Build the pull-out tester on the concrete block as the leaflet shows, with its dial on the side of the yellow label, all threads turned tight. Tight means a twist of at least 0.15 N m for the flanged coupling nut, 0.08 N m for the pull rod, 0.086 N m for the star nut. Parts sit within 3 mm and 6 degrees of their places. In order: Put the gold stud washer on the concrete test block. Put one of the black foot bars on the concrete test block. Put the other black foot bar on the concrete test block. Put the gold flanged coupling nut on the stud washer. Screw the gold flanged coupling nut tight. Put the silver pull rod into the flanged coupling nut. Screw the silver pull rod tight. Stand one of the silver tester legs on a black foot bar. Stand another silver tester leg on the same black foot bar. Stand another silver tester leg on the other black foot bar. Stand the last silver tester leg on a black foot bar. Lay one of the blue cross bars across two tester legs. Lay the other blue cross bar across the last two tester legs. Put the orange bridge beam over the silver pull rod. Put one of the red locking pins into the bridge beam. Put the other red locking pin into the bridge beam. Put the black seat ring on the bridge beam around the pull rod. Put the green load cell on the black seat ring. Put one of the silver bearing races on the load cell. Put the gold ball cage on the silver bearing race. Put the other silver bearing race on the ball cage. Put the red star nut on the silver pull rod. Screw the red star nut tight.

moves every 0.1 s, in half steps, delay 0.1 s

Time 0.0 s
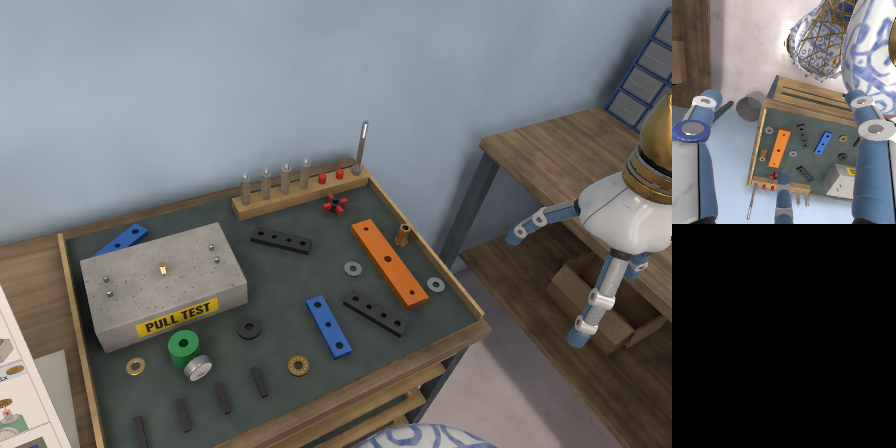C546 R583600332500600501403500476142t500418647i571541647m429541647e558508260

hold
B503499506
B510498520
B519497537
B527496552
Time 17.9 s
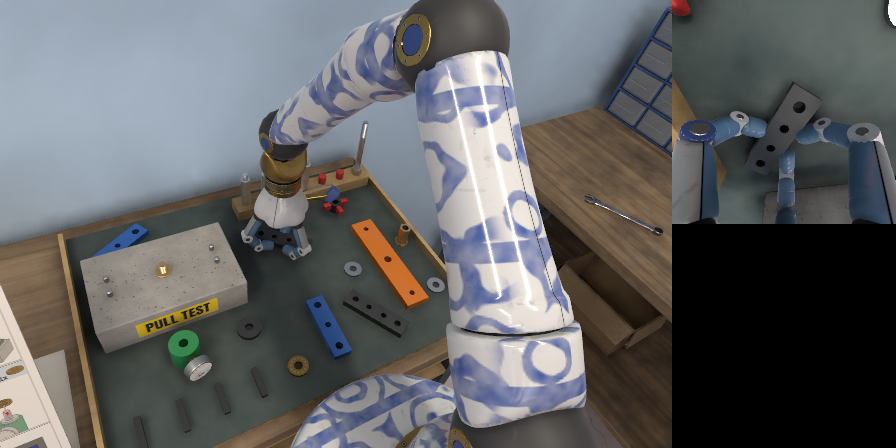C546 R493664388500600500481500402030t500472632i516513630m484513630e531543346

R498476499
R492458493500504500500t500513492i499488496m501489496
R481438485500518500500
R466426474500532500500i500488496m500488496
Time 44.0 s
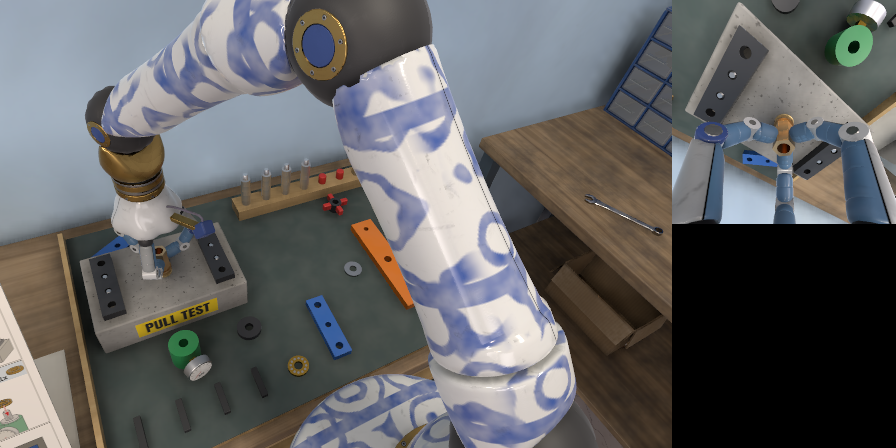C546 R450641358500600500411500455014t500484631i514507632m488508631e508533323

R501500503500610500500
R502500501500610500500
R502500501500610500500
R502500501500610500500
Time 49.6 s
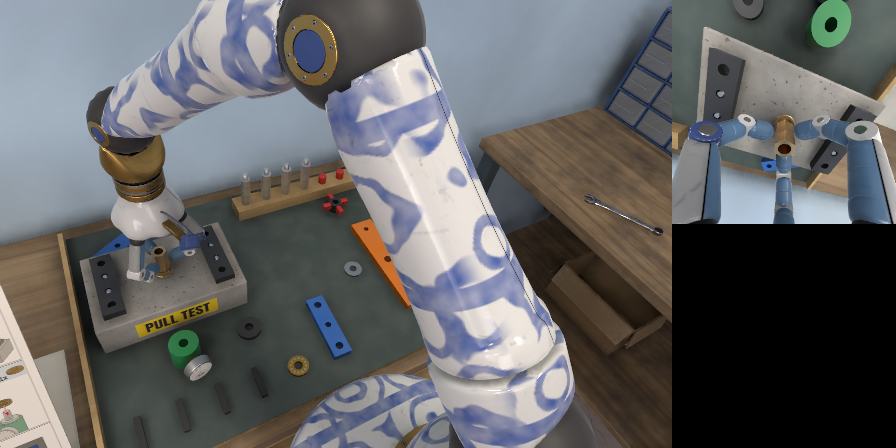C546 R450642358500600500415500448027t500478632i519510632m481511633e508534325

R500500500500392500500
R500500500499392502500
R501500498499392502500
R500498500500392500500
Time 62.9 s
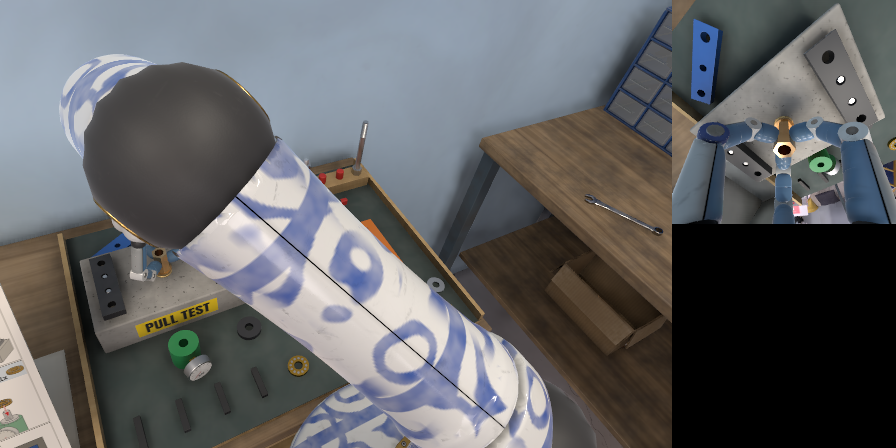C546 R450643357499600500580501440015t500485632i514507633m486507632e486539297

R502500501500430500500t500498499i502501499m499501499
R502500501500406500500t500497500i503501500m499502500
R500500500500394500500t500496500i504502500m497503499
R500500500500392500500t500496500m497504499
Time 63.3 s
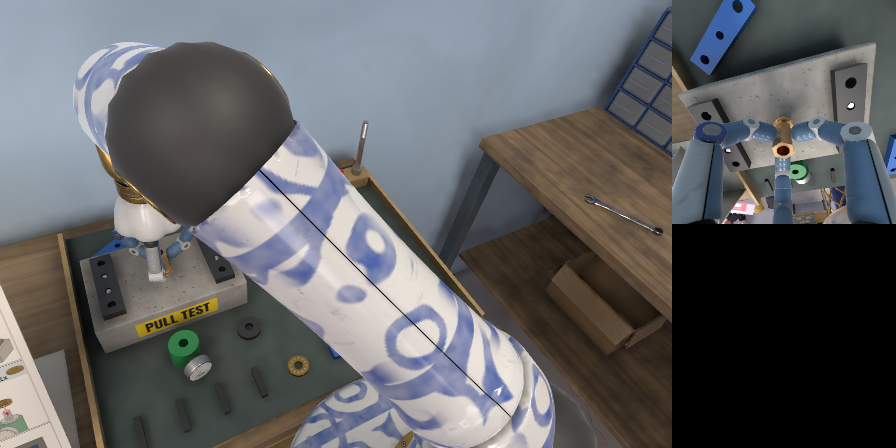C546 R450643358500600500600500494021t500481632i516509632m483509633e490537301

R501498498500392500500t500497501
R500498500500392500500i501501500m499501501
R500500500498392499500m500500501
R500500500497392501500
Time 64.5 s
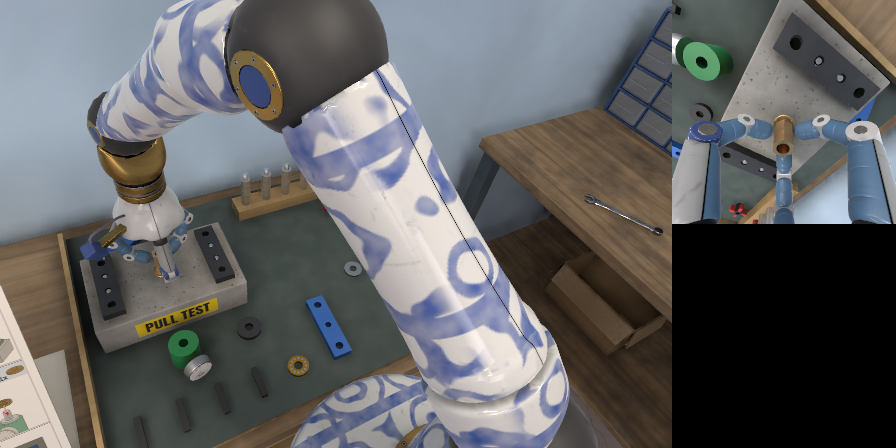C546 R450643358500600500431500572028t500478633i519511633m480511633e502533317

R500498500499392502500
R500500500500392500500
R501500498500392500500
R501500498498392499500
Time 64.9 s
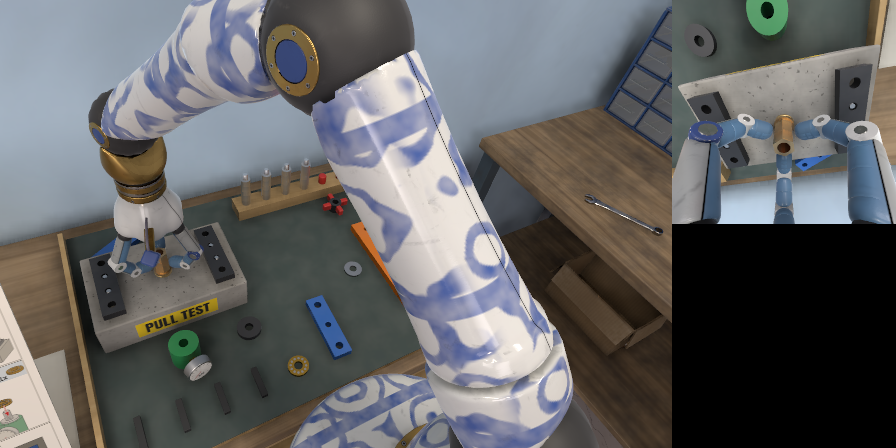C546 R450643358499600501400499500028t500478633i519511633m480511633e506533322

R502500501498392499500
R499500502500394500500
R500500500500394500500e514504517
R501500498500392500500
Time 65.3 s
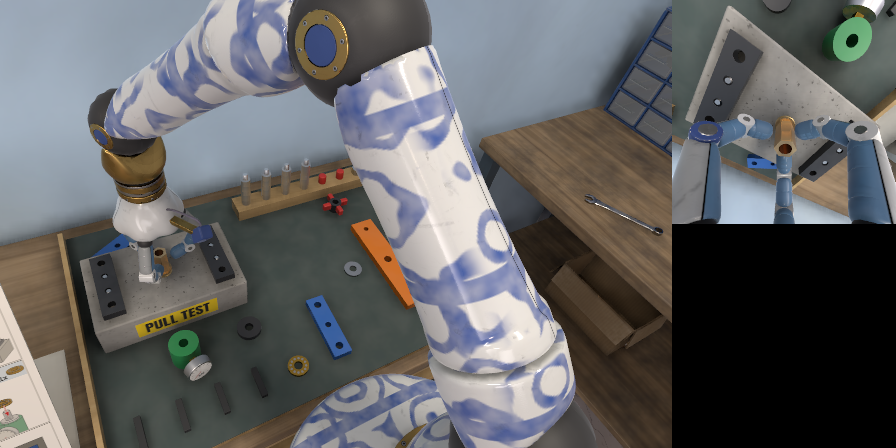C546 R450643358500600500429500429028t500478633i519511633m480511633e510534327

R498500499499392502500
R500498500499400502500
R500498500500436500500
hold
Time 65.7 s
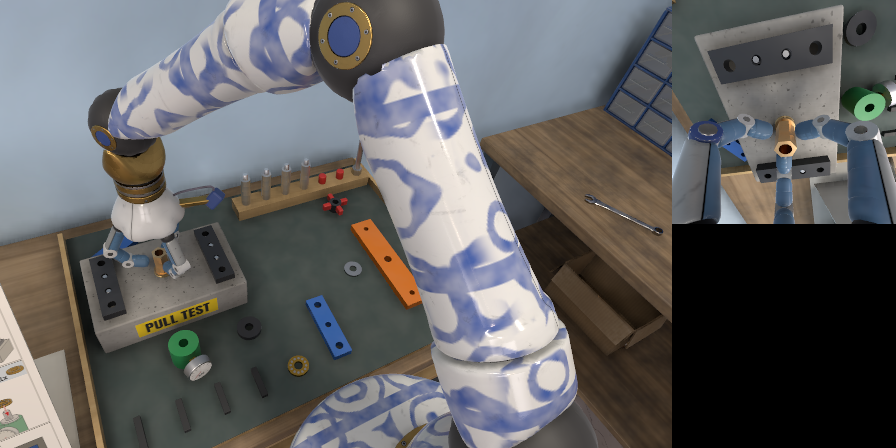C546 R450643358500600500490500401028t500478633i519511633m480511633e513536331

R500500500
hold
Rt500503500i498498500m503498500
R500500500500502500500t500506500i496497500m504497500
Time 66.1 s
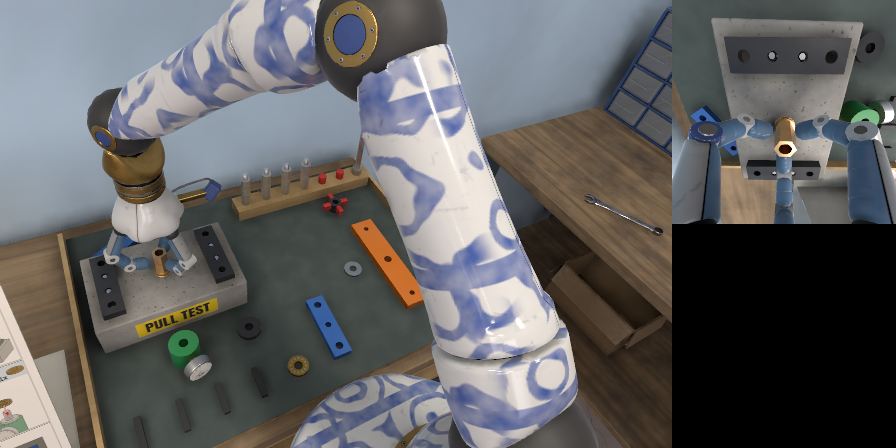C546 R450643358500600500500500400028t500478633i519511633m480511633e513536331

R500500500500504500500i496497500m504497500
R500500500500508500500t500504500i495498500m505497500
R500500500500516500500t500504500i495498500m505498500
R500500500500532500500t500504500i500500499m505498500
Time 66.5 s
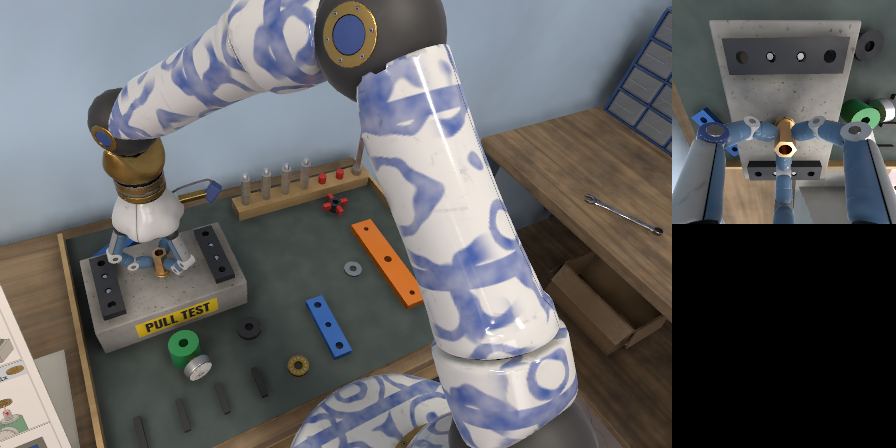C546 R450643358500600500496500400017t500484633i515508633m485508633e513536331

R500500500500550500500t500500499i498499499m502499499
R500500500500576500500t500502497i493497496m505496496
R500500500500596500500t500505495i489495493m508494493
R500500500500604500500t500507495i487494492m510493492
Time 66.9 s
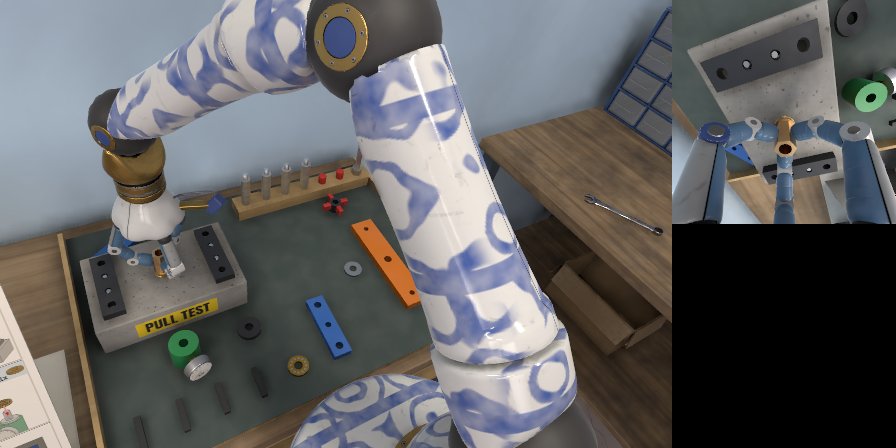C546 R450643358500600500461500408016t500485633i515508633m487508633e511535329

R500498500500606500500
R500498500501606498500
R500498500501606498500
R499498502500606500500
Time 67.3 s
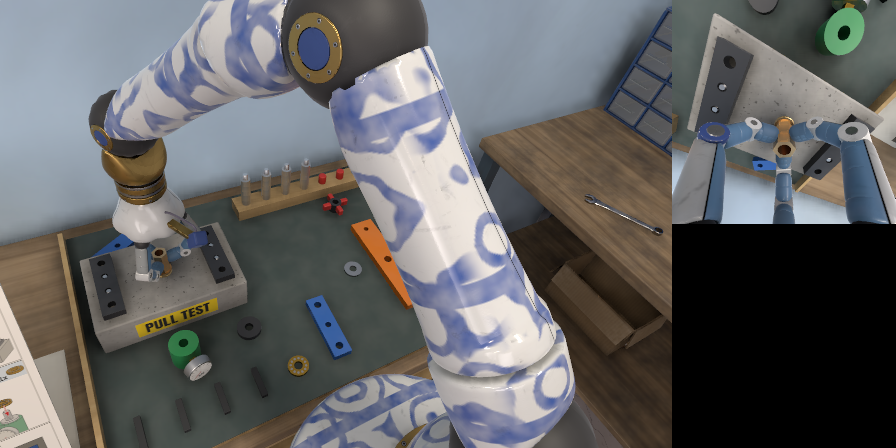C546 R450643358500600500408500461014t500485632i513507633m487507632e507534324

R501498503500608500500i489494493
R499498502500608500500
R500498500501606498500
R500498500501606498500
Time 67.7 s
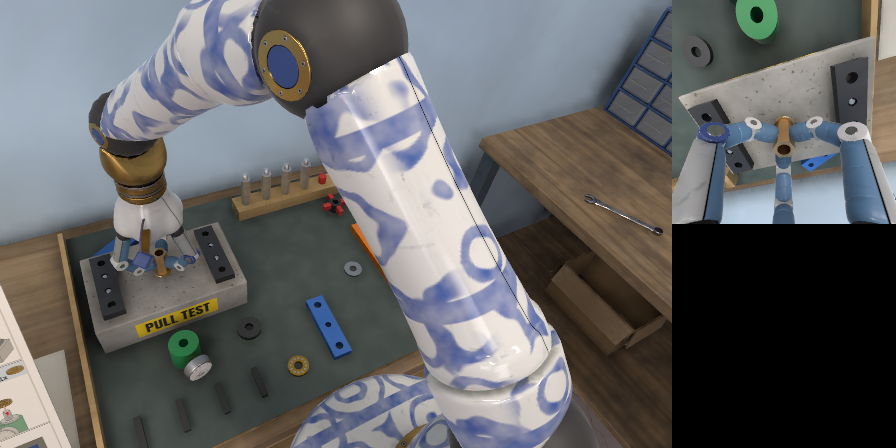C546 R450643358500600500408500539014t500485632i513507633m487507632e504533319

R502498501500606500500
R502498501502606501500
R501500503501606498500
R499500502501606498500
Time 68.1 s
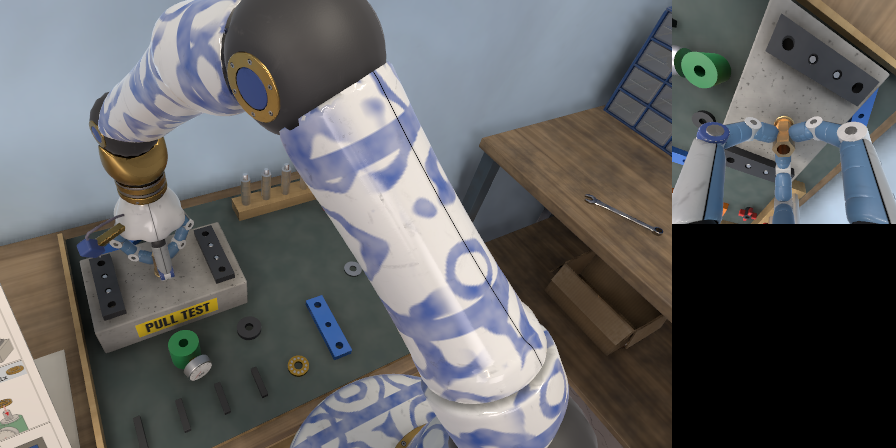C546 R450643358499600500462500592014t500485632i513507633m487507632e500533314

R500498500500606500500
R502498501502606501500
R502500501501608498500
R500500500501608498500
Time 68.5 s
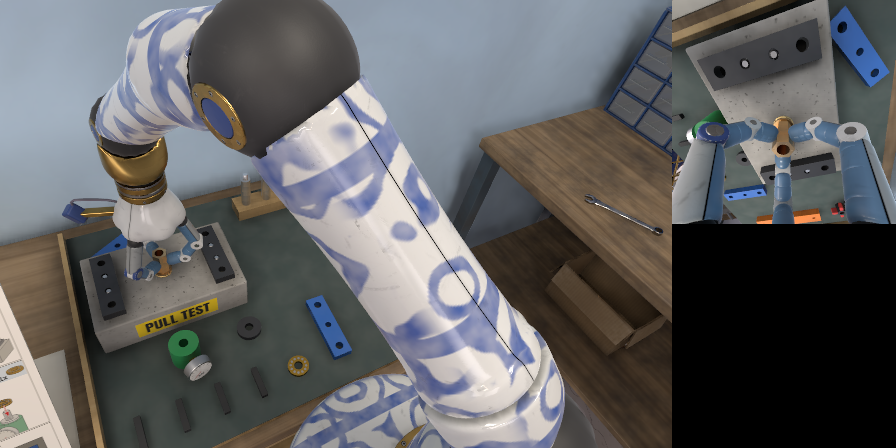C546 R450643358499600500547500588014t500484632i513507633m487506632e495534308

R499500502500606500500
R501498503500606500500
R501498503500606500500
R499500502501606498500
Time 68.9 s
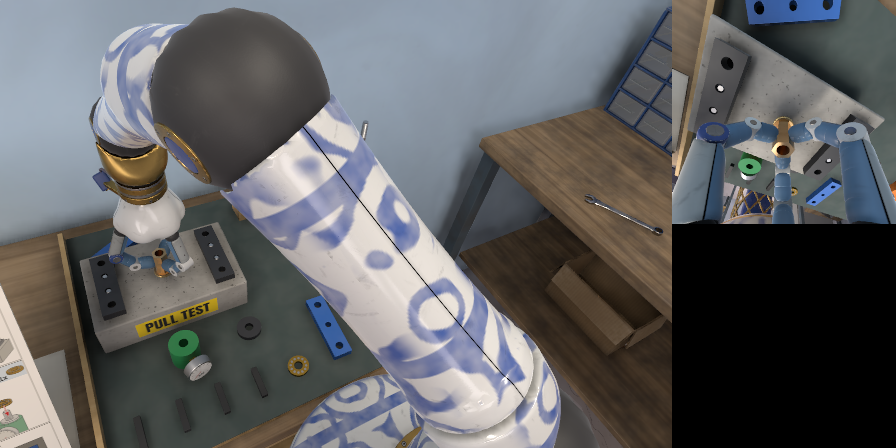C546 R450643358499600500596501528014t500485632i512507632m486506633e491536303

R499500502501606498500
R501498503501606498500
R501498503500600500500e477516471
R501498503500564500500i491493493m512495492
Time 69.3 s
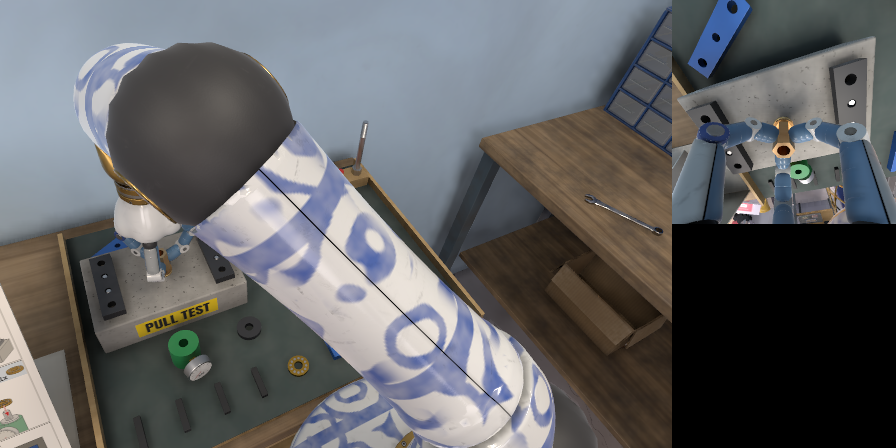C546 R450643358500600500588500453014t500485632i512507633m486507633e486539297

hold
hold
hold
R500500500500500500500
hold
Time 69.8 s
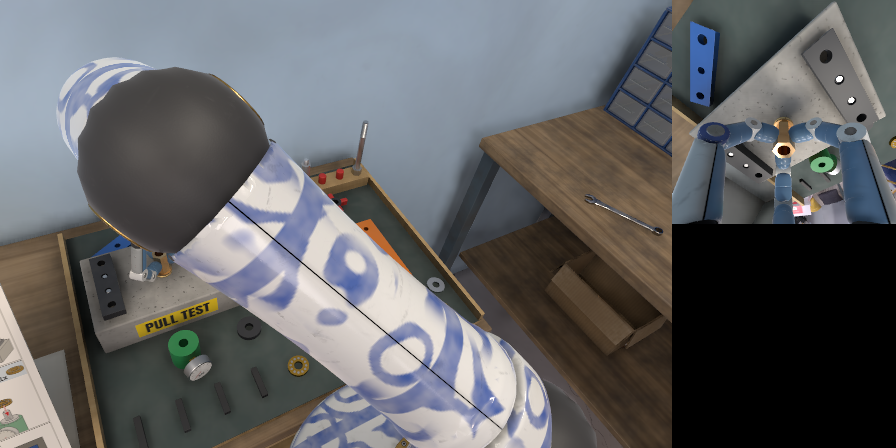C546 R450643358500600500578500437014t500485632i512507633m486507633e485540296

hold
hold
R500500500500500500500
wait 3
R501498503500494500500t500505498i493495495m508496495
R501498503500488500500t500501500i498498499m503499499
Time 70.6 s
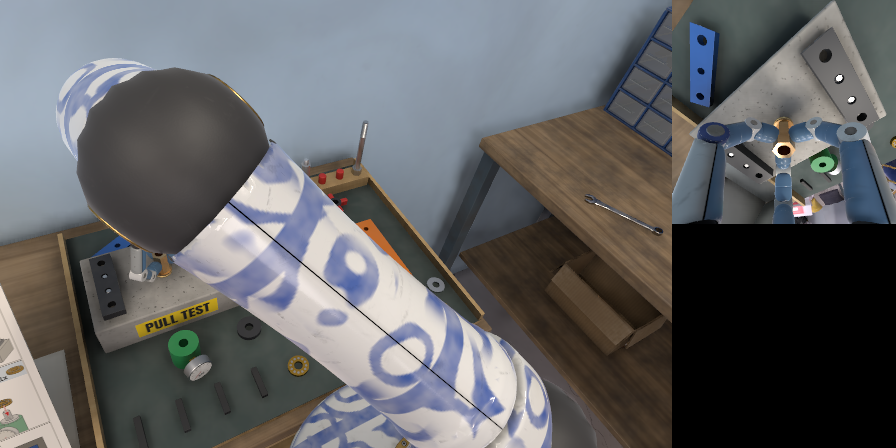C546 R450643357500600500577500437014t500485632i513507633m486507632e485540296

R501498503500474500500t500499500i501500500m500501500
R501500503500456500500t500498500i501500500m499501500
R502500501500428500500t500498499i502500499m499501499
R500500500500406500500t500497499i502501499m499501499
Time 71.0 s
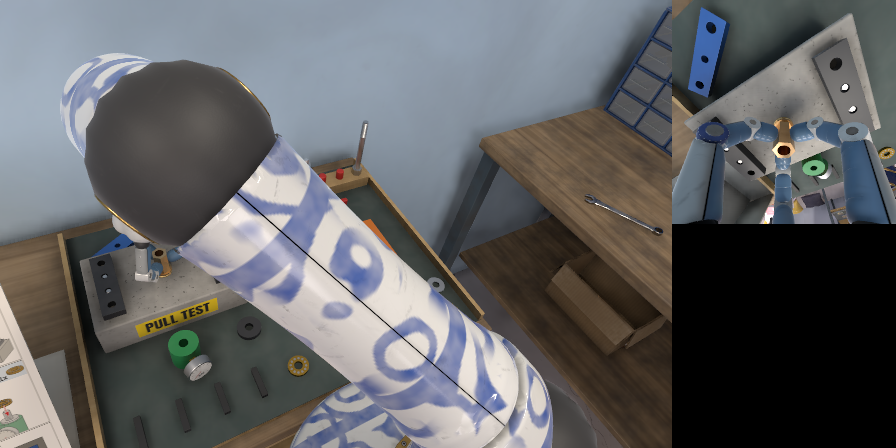C546 R450643358500600500591500458018t500483632i514508633m484508633e487539298

R500500500500394500500t500495500i505503500m497503499
R500498500499392502500t500495500i505503500m497503499
R500498500497392501500t500498500i503502500m497503499
R500498500500392500500t500499500m499501500
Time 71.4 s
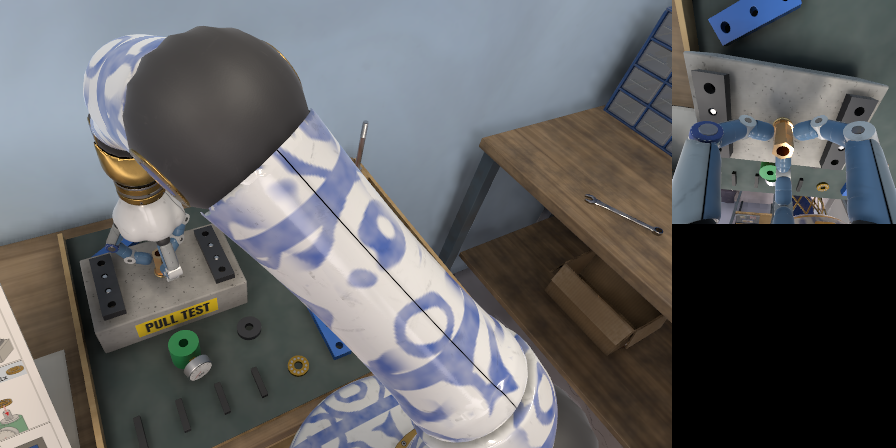C546 R450643358500600500594500533027t500478632i519511633m481510632e491536304

R500500500500392500500
R501500498500392500500
R500500500499392502500
R500500500497392501500m501500500
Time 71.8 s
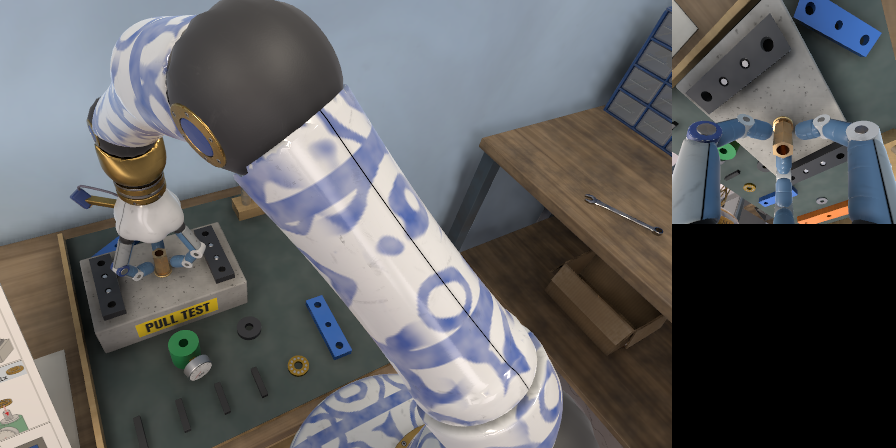C546 R450643358500600501542499591029t500478632i519511633m480511632e496534309

R502500501498392499500
R500498500500394500500
R500498500500394500500
R500500500500392500500
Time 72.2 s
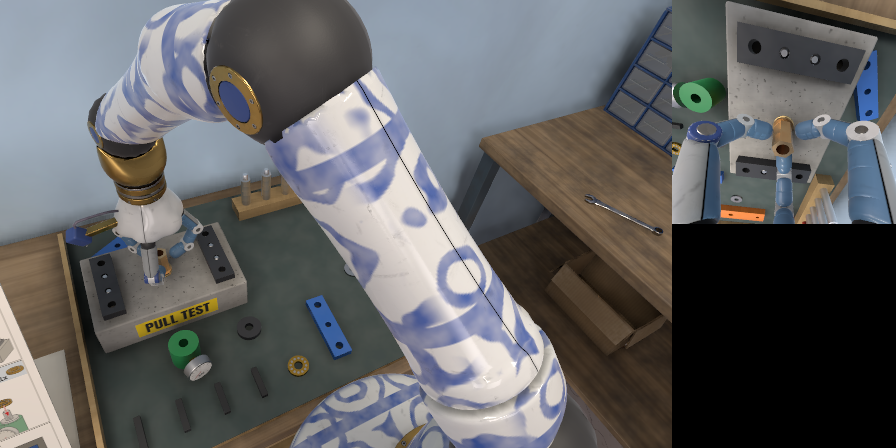C546 R450643358500600501464499593028t500477632i519511633m481511632e500533314

R500500500499392502500
R500498500497392501500
R500498500498392499500
R500500500500392500500
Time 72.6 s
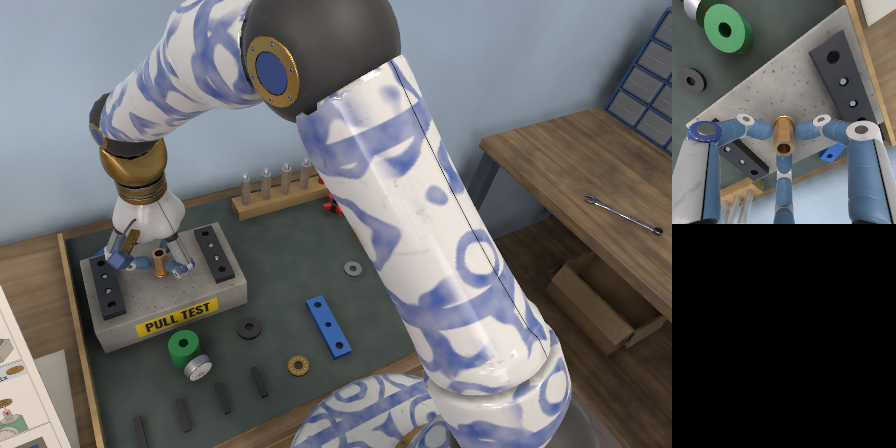C546 R450643358500600500408500539028t500477632i519511633m481511632e504533320

R500500500500394500500
R500500500500394500500
R500500500500392500500
R501500498500392500500e514504519
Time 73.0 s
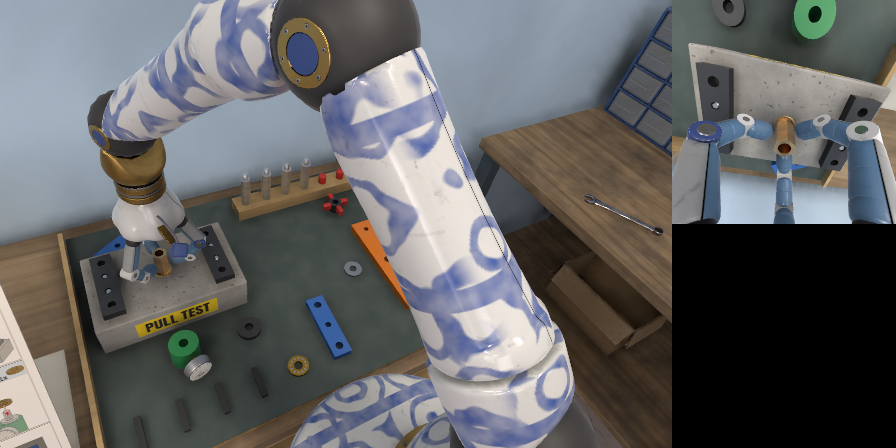C546 R450643358500600501407500462028t500477632i519511633m481511632e508534325

R501500498500392500500
R500500500500392500500
R500500500500392500500
R500498500498400499500
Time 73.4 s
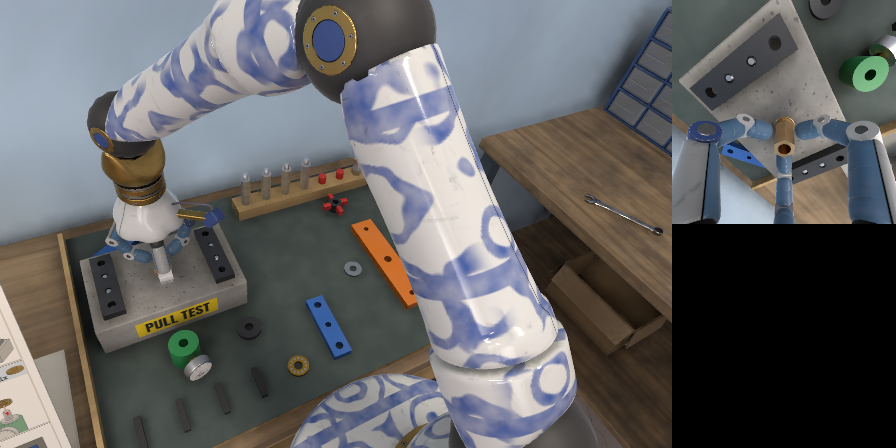C546 R450643358500600501454501411028t500477632i519511633m481511632e510535328

R500498500498436499500
hold
R500500500
hold
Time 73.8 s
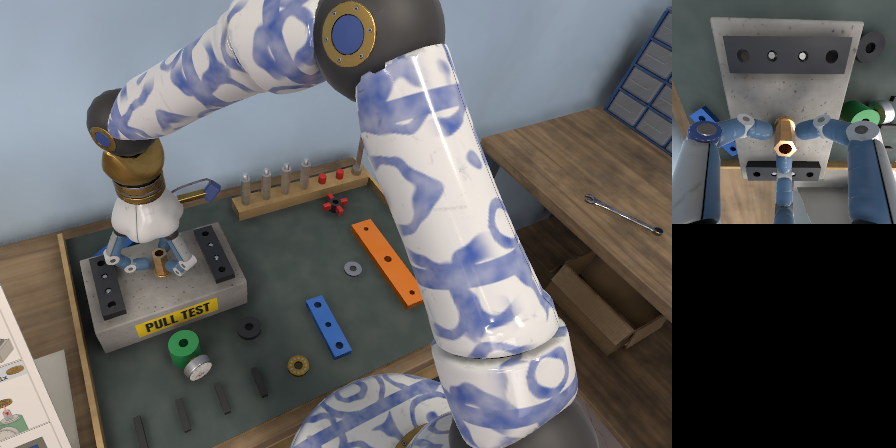C546 R450643358500600500500500400028t500477632i519511633m481511632e513536332

Rt500503500i498499500m502499500
Rt500505500i496497500m504497500
R500500500500504500500
R500500500500510500500t500504500i496498500m504497500
R500500500502516501500i496498500m504498500
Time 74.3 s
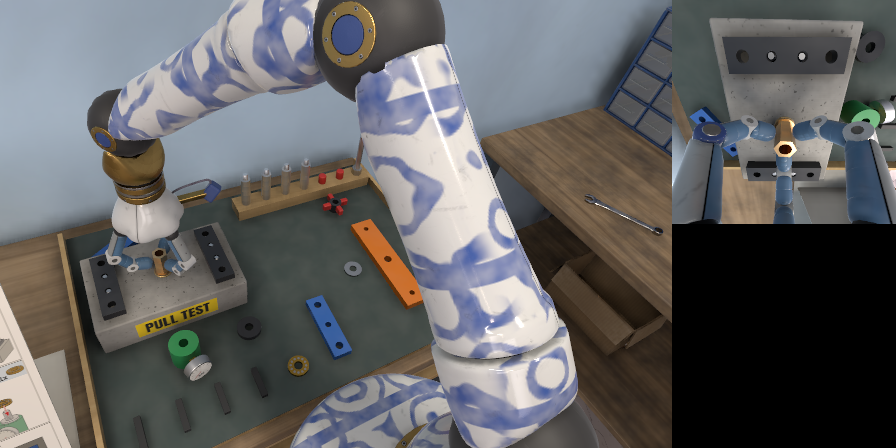C546 R450643358500600500499500400021t500482632i516509633m484509632e513536332

R500498500502532501500t500503501i499500500m504498500
R500500500500550500500t500504501m500501500
R500500500500578500500t500499500i498500499m501499499
R500500500500600500500t500504496i491495494m508495494
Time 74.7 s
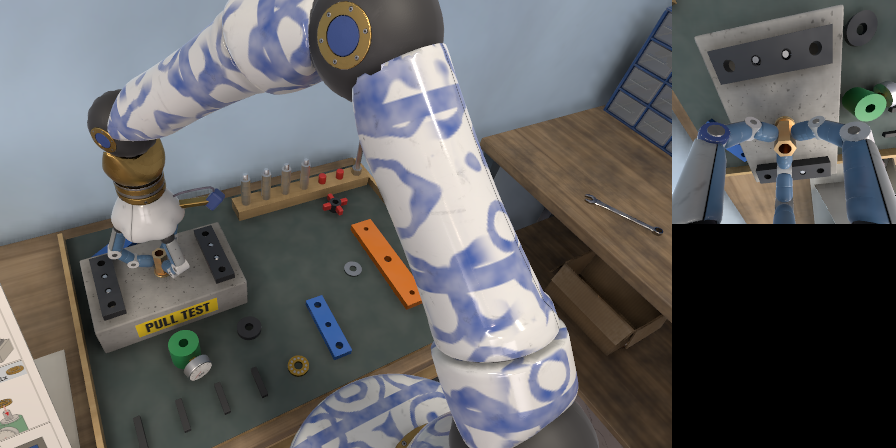C546 R450643358500600500469500405017t500485633i516509633m486509633e511535329

R501500498500610500500t500509492i484491488m515490488
R500500500500612500500t500514490i480489484m519488484
R500498500500614500500
R500498500500614500500i482489485m519491485
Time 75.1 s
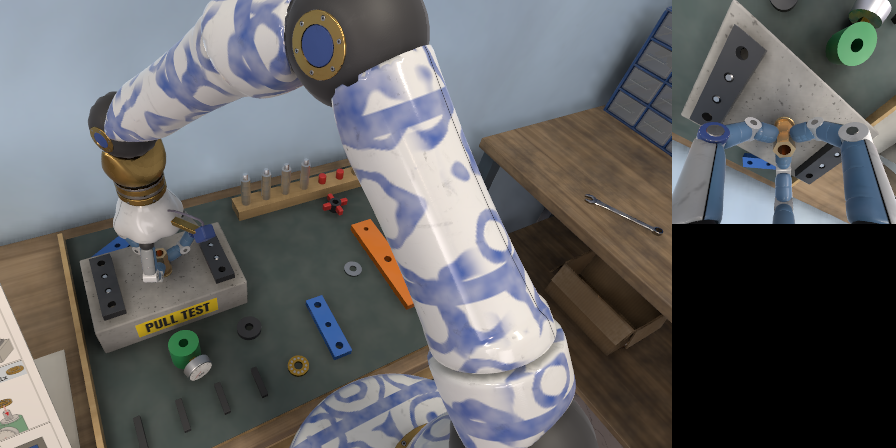C546 R450643358500600500410500457014t500485632i513508632m486506632e507534323

R501498503500612500500i483489486
R501498503500612500500
R499498502500614500500m520492485
R500498500501614498500
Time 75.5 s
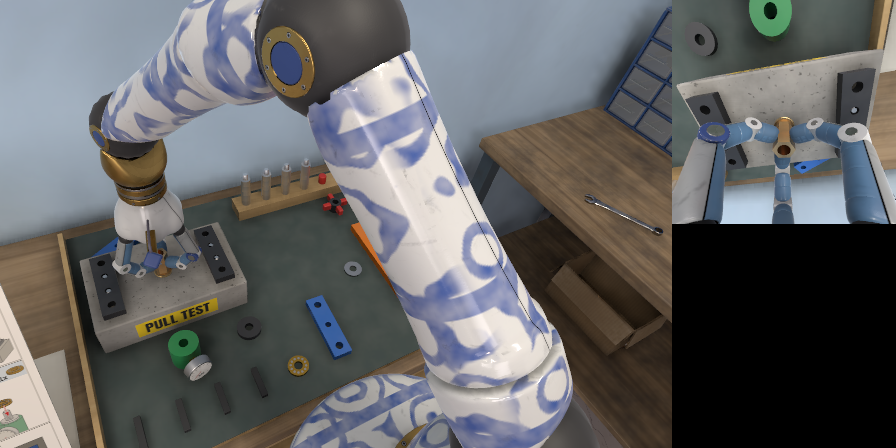C546 R450643358499600500404499528014t500485632i513508632m486506632e504533320

R500498500501612498500
R499498502500612500500
R501498503500612500500
R501498503500612500500i484488486m520493485
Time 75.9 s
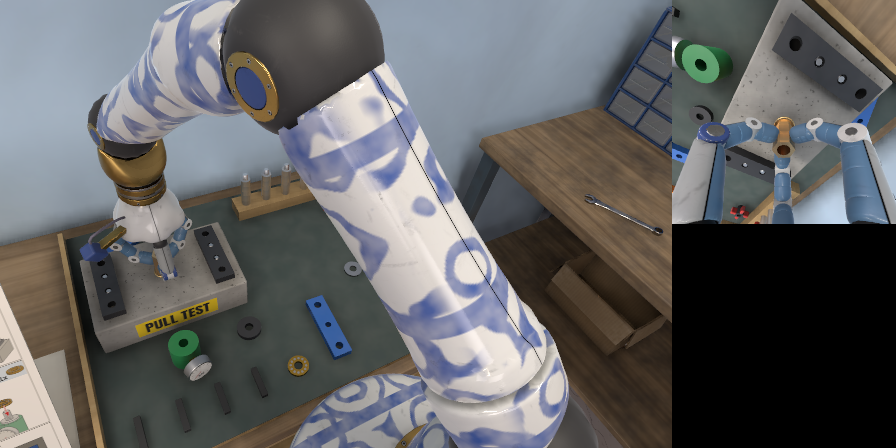C546 R450643358500600500466500594013t500485632i512508632m486506632e499533313

R499498502503612499500
R499498502503614499500
R499498502500614500500
R501498503500608500500e477510471
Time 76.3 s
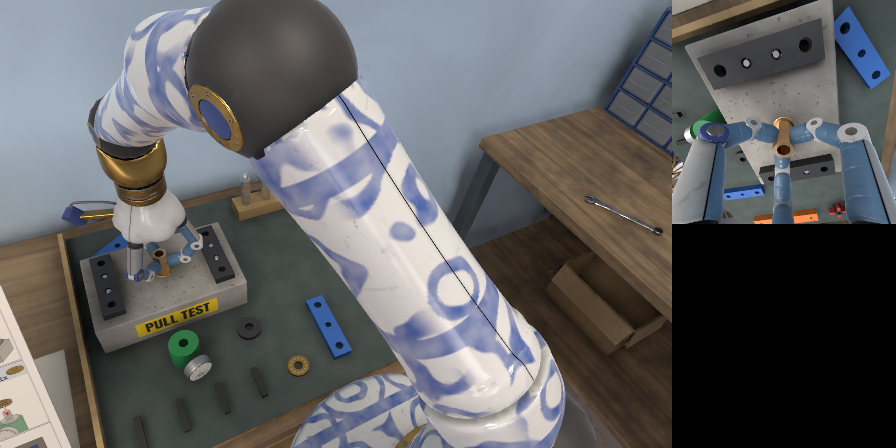C546 R450643358500600500547500588013t500485632i512508632m486506632e495534308

R501498503501582498500
R499498502501554498500
R501498503500540500500
R501498503502536501500
